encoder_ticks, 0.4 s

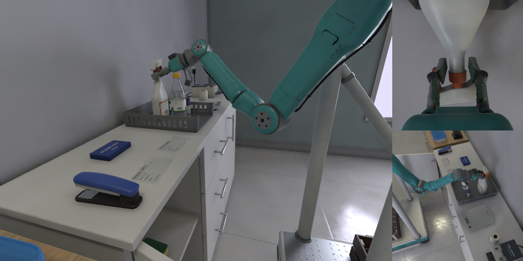R joints 30 26 105 32 -71 -26, 999 -262 571, 91 6 -41, -7 100 0, 42. Camera 529 603 651, 30 -89 -35, -95 -31 -4
2386,2341,3238,2417,1235,1747,42

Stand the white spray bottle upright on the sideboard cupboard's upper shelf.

2386,2342,3237,2416,1234,1748,0
